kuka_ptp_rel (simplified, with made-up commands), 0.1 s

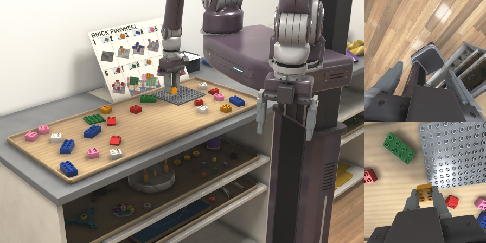R joints 88 35 64 64 3 16 -22, 78 -542 75, 2 0 -100, -93 -37 -1, 30. L joints 50 -1 30 139 1 11 -5, 187 336 281, 1 1 -100, 71 -71 0, 94. Torso joints 837. Base. Camera 803 1152 742, -38 -83 -40, -91 42 -1

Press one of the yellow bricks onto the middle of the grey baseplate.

R: PTP_REL {A1 2.19, A2 3.61, A3 -2.91, A4 -3.44, A5 -0.09, A6 2.74, A7 -2.09}
R: GRIP(0.5)
